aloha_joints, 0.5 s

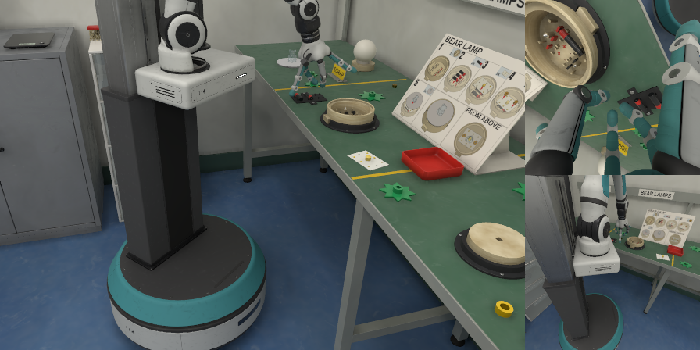R joints -56 10 132 -2 20 -82, 316 375 901, 18 24 -95, -76 65 3, 23, tips 0 -19 147, 112 -36 130, 11 15 146, -12 16 147, -110 -35 132. Torso joints 631. Base. Camera 971 -932 1387, -48 71 -51, 82 57 2
[-0.975, 0.176, 2.312, -0.027, 0.347, -1.427, 0.15, 0.000, -0.019, 0.147, 0.112, -0.036, 0.130, 0.011, 0.015, 0.146, -0.012, 0.016, 0.147, -0.110, -0.035, 0.132, 0.631, 0.000, 0.000, 0.000]

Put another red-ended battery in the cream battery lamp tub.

[-1.146, 0.239, 2.191, -0.002, 0.601, -2.256, 0.15, 0.000, -0.020, 0.147, 0.113, -0.037, 0.129, 0.011, 0.016, 0.146, -0.012, 0.016, 0.147, -0.113, -0.037, 0.129, 0.631, 0.000, 0.000, 0.000]
